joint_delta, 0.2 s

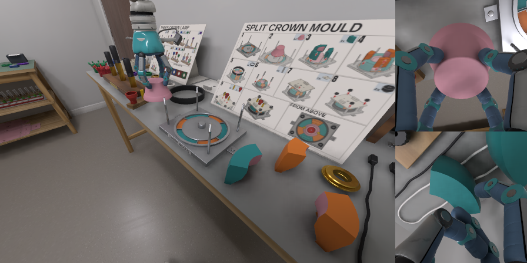R joints 84 135 -144 71 -47 53 -135, -34 -787 85, 0 1 -100, -45 -89 0, 0, tips 0 22 82, 28 0 123, 0 -4 106, -28 0 123. L joints 92 47 -99 76 -74 70 -52, 549 231 119, 0 0 -100, -8 -100 0, 54, tips 0 33 122, 33 0 123, 0 -34 123, -34 0 123. Torso joints 496. Base. Head 11 38. Camera 161 17 252, 77 16 -62, 20 -98 0

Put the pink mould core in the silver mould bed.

R501500499499500500499500t500501503i500500500m500490492r500500500 L542496514540513529552485t500468484i456500473m500545473r545500473 B500500500
